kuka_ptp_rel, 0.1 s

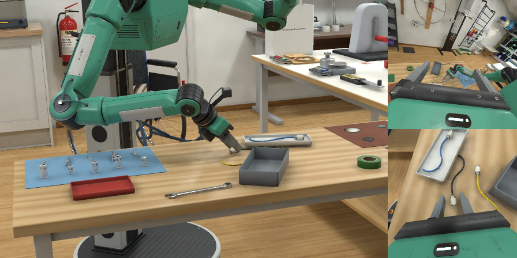R joints -11 35 7 110 -113 70 -48, 481 -346 24, 41 53 -74, 78 -62 -1, 36. L joints 65 32 -38 103 -67 61 -16, 572 20 514, -1 -98 -21, -97 -5 24, 110. Torso joints 701. Camera 1034 -1977 540, -37 89 -26, 93 37 -4

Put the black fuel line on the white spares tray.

R: PTP_REL {A1 -0.10, A2 -0.10, A3 -0.11, A4 -0.07, A5 -0.10, A6 -0.18, A7 -0.11}
